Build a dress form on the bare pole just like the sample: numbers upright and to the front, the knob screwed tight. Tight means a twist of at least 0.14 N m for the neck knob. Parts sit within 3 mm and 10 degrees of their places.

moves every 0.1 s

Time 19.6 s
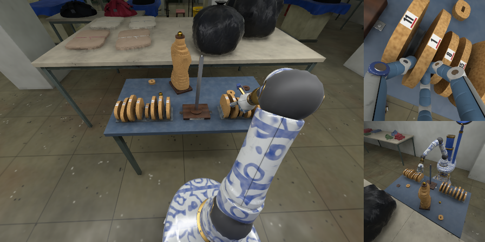C548 R578636401493581558600504507010t500478647i504506645m493506644e547541305 E493549

R500498500i481484484m517488487
R500492500
R500484500
R499473501
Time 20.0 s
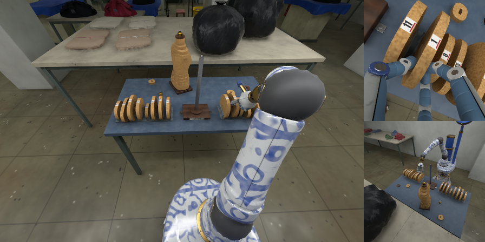C548 R577632401493581558600504507010t500478646i503506645m493506644e546540304 E493549

R497464505500502498500
R493463516501506494500i482484485
R490467529503509490500
R490482544507512487500
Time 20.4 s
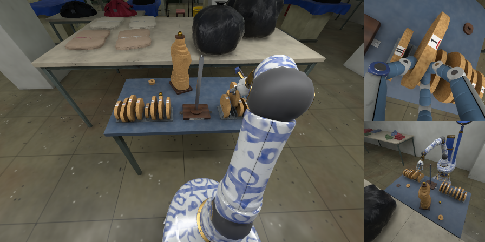C548 R575617411507579561600493497010t500478646i503506645m493506644e539538302 E493549

R491499555511513486500
R492514559515512488500
R494521557519510492500i483483485
R495519548522507498500
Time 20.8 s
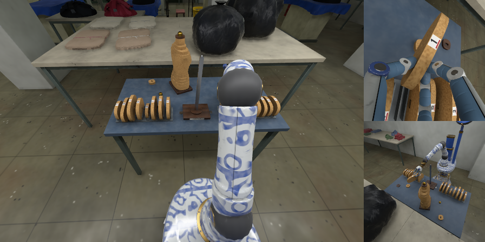C548 R572622435528561574596483478010t500478646i503506645m493506644e530547318 E493549

R495510535524505504500
R493492516525505511500
R488475502524505516500e533491485
R484461491522505518500e520485476
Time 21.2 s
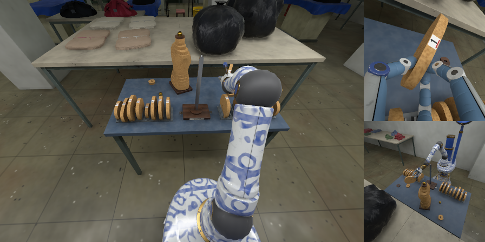C548 R568616442526538589594510468010t500478646i503506645m493506644e541549319 E493549

R480457486521504520500e511483472
R479453481520505521500i484482486e503482470
R477452478519506521500
R475451475520507520500
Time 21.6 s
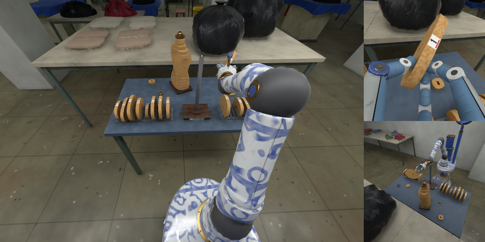C548 R558594433525518595583547469010t500478646i503506646m493506644e542541306 E493549

R474452473520507520500
R473452471519508520500
R472452469519508520500
R469453468519508520500
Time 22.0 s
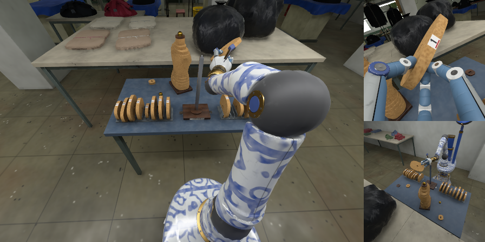C548 R546572420533499594560577480010t500478646i503506646m493506644e535534292 E493549

R467456469519508520500
R461462471518508521500
R455471474516509522500t500521490i485481485
R449485479513510523500
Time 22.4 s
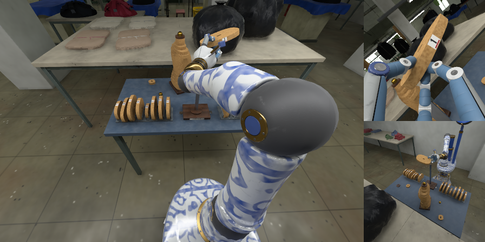C548 R528557408547488588531595497010t500478647i504506646m493506643e529532283 E493549

R447499484510510524500
R453512489506510520500
R464520492503508515500
R480520496501505509500
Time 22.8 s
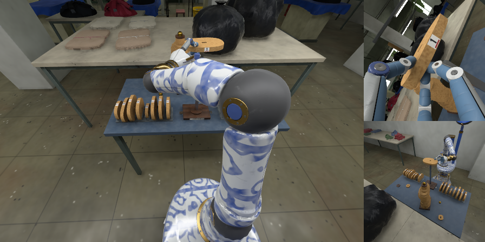C548 R511562402559495580504600503010t500478647i504506646m493506643e525535294 E493549

R492514499
R499507501
R500503501
hold
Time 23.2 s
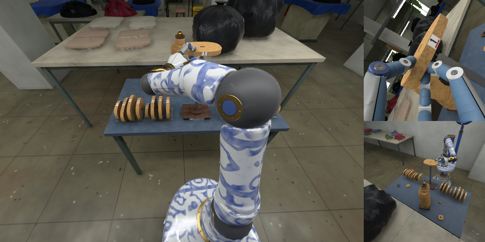C548 R510565402560496580503600503010t500478647i504506646m493506643e523537297 E493549

Rt499522489i486481485
hold
R500502499500501499500
R500504499500503499500
R500505500500503499500
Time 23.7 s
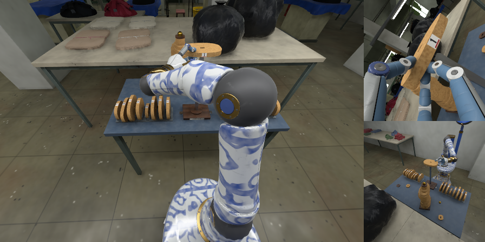C548 R510566402562495578504600503010t500478647i504506645m493506643e523537298 E493549

R501505500500503498500
R501506499500503498500t499522489i486480486
R500506500
R500505500
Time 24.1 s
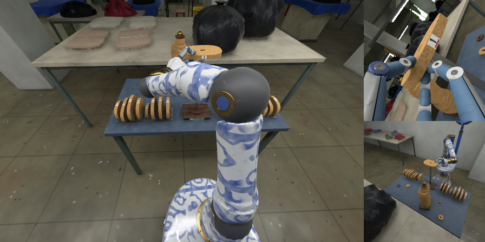C548 R510569402565494576506600502010t500478647i504506646m493506643e522538301 E493549

R500505500
R500505500
R500504500
R500504500
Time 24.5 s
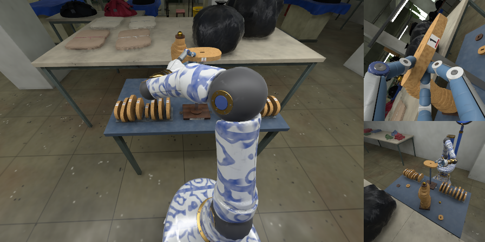C548 R510571402564494576506600502010t500478647i504506646m493506643e522539302 E493549

R500505500
R501505500
R501504500
R500504500t499522489i487480486
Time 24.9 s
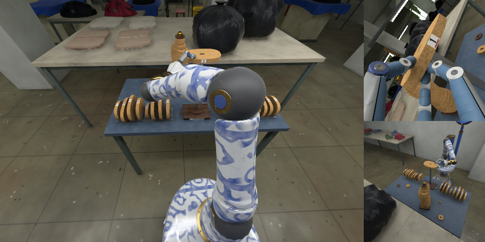C548 R510573402564494576506600503010t500478647i504505646m493506643e522539303 E493549

R500504500
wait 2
R500500500
hold
R500501500t499518491i488485489m513491490
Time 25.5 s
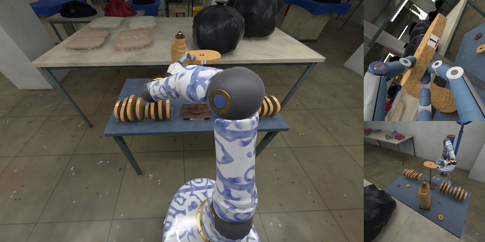C548 R510574402564494576506600502010t500478647i504505646m493506643e521540304 E493549

R500504499t500507497i496494497m505496497
R501508499500500501500t500499500i501500500m499500500
R501521500t500499500i501501500m499501500
R500535500t500499500i502501500m499501500
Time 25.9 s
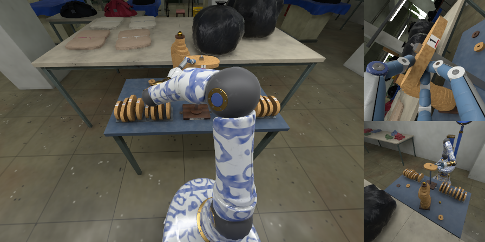C548 R510581402565495576505600503014t500475647i506507646m492507644e521541306 E493549

R500545501499501500500t500499500m499501500
R500550501t500496499i505502499m495503500
R500553501t500491500i516507500m488506502
R500553500t500493499i519508500m488506502e493525531
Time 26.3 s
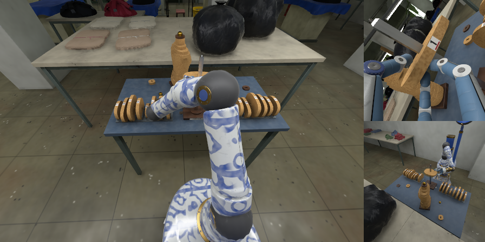C548 R510603402565495576506600502030t500468647i515511646m484511645e517548317 E493549

R500552500t500498500i513505501m490504502e493528531
R501552501t500503500
R500553500t500504501
R500553500t500504500
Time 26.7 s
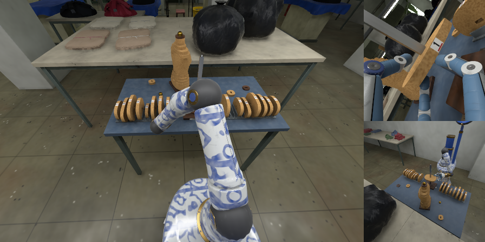C548 R510626402565495576506600502040t500470647i524514646m477513646e513561330 E493549

R500550500i500499500m499500500
R500546500
R500533500
R500520500
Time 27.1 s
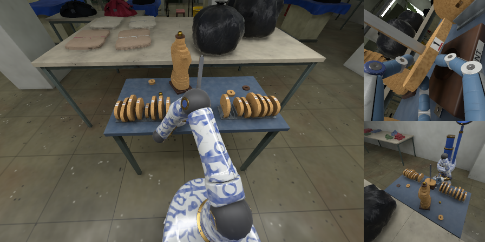C548 R510643402565494576506600502039t500472647i524514646m477513646e509576339 E493549

R501508500
hold
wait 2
R500500500
hold
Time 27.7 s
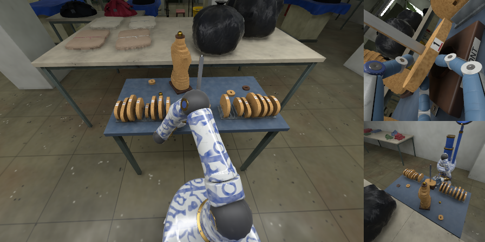C548 R510644402565495576506600502039t500472647i524514646m477514646e508577340 E493549

R499500498
R498499493
R495499487e493496496
R493499480
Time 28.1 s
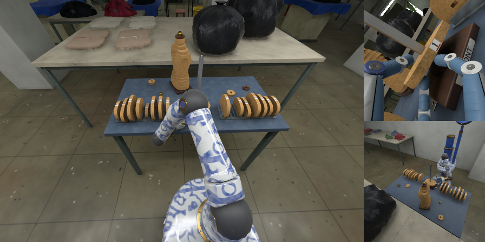C548 R509644398565495576506600502039t500472647i524514646m477514646e507576339 E493549

R491497478499498500500
R491492483496493500500
R491485491493487498500
R492479501491482496500
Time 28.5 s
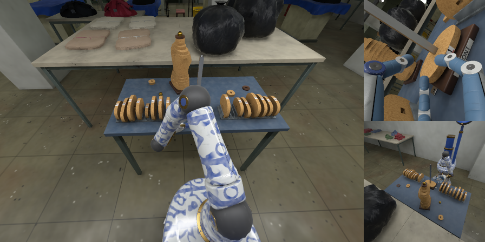C548 R504640392553500585508600495039t500472647i524514646m476514646e507569334 E493549

R490475506491477495500
R486475507491475493500
R482476507492475492500
R477476509492475492500
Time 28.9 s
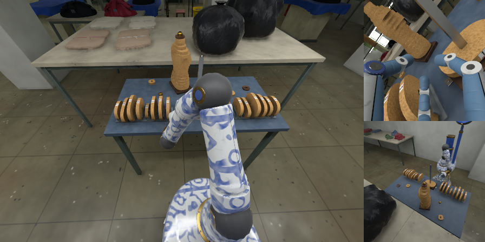C548 R497630396520508598521597487039t500472647i524513646m476514646e516553322 E493549

R471478511492474491500
R467480513493474490500
R463482515493474490500
R461485516493474490500
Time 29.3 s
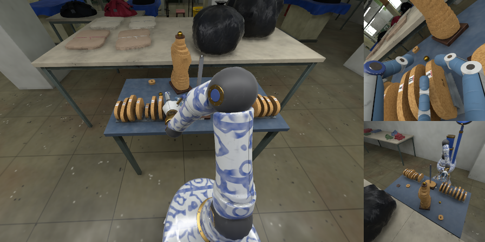C548 R480622402484519597540591489039t500472647i524513646m476514646e523543311 E493549

R459488517492475490500
R457491517491475489500
R456494516491476488500
R457499515491476487500
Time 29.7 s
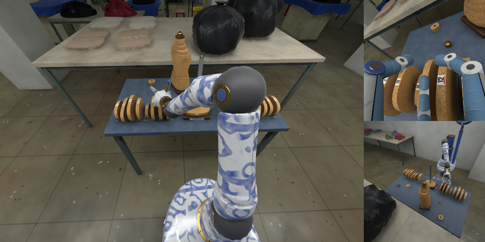C548 R460620408457536583558581495039t500472647i524513646m476514646e525542309 E493549

R458502513491478486500
R461503509490481483500
R463502502491483481500
R467499493492486479500
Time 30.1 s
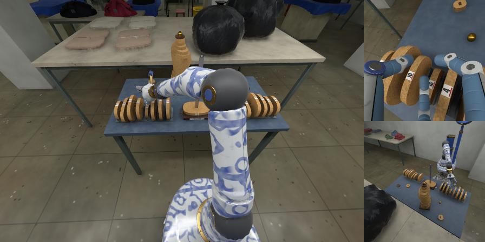C548 R444623410449559563578563504039t500472647i524513646m476514646e520545314 E493549

R471496485493490476500
R473493478495493475500e456501480
R475493475497497474500e458504480
R476495474500501473500
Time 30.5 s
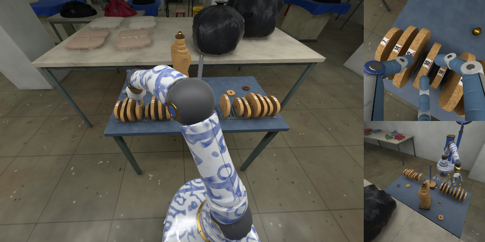C548 R433621400470579554595530509039t500472647i524513646m476513646e502546306 E493549

R476498474502503474500
R479504478503505478500
R485508485504505484500
R491510493503503492500
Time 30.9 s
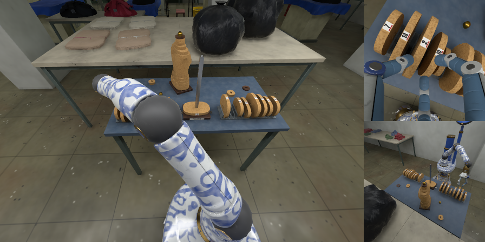C548 R426623392496581559600502505039t500472647i524513646m476513646e486552300 E493549

R497508498501501497500
hold
R499501500
hold
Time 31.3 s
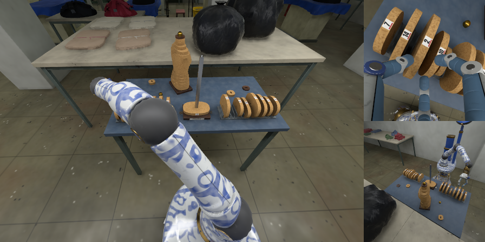C548 R425624392498581559600500504039t500472647i524513646m476513646e484554300 E493549

R500501500
R500503500
R499508501
R499514503
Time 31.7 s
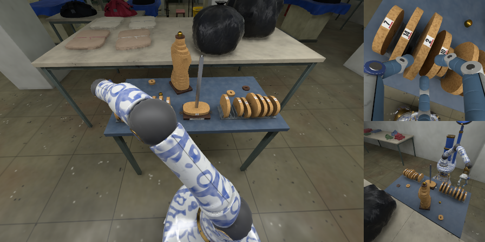C548 R425627393498581559600500504039t500472647i524513646m476513646e483554300 E493549

R499518504
R499518504
R500516504
R500510503
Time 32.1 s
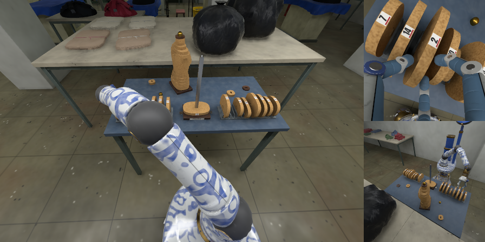C548 R425634394498581559600500504039t500472647i524513646m476513646e481557302 E493549

hold
R500501500
Rt500502500i498499500m501499500
Rt500505500i496498500m504498500
Rt500505500
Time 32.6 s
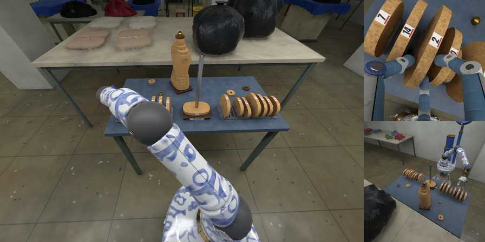C548 R425635394498581559600500504036t500474647i522513646m477513646e480558302 E493549

Rt500505500i496498500m504498500
Rt500505500i496498500m504498500
Rt500505500i496498500m504498500
Rt500500499i496497500m504498500
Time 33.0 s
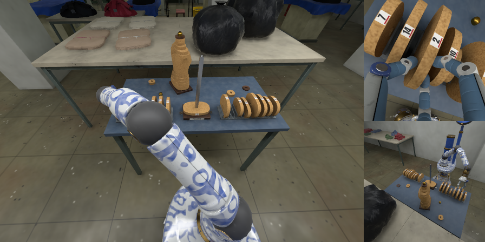C548 R425635394497581559600500504026t500479647i518511647m482511647e480558302 E493549

Rt500499500i501500500m504497500
Rm504497500
Rm504497500
Rm505496500
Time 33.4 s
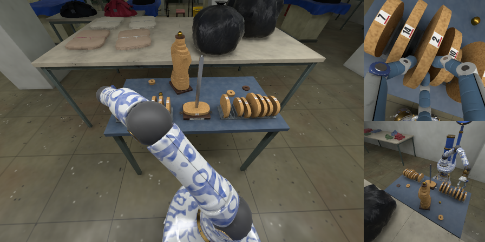C548 R425635394497581559600500504025t500477647i518511647m485509647e480558302 E493549

Rt500505498i495497498m504497497
Rt500513494i486491493m512492492
R500499500t500520490i478487487m519487486
R500493500t500521490i481488488m519486486
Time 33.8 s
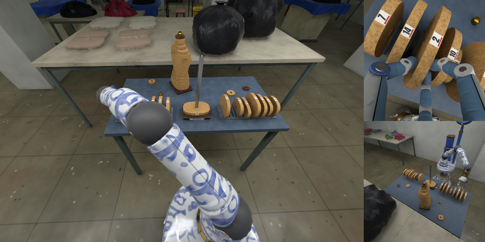C548 R425635394497581559600500504013t500479646i509508643m494508643e480558302 E493549

R501485500t500521490i489489492m512486490
R503475503500500502500t500521489i492489494m510486491
R505467506500499505500t500520490i493488494m509485491
R510467515500496511500m509484491
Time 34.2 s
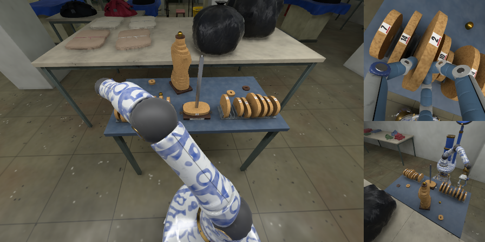C548 R426625396494581559600504505011t500480646i507508642m495508643e484554302 E493549

R514473524500495518500
R518482531501495524500i493487493m508483491
R519489533503496527500
R522493534506500528500i494487494m507483492
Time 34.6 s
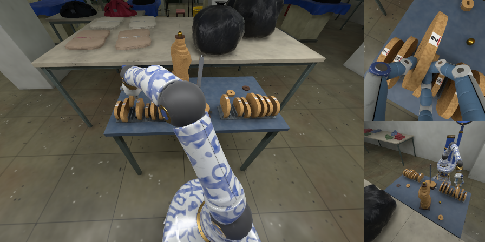C548 R431617408465573559593535511011t500479646i507507642m495507643e500548308 E493549

R524495532507503528500
R527492525509506527500t500521489i495487494m506483492
R532488519510510526500
R535480508511513524500t500522489i496487494m505482492e536494500
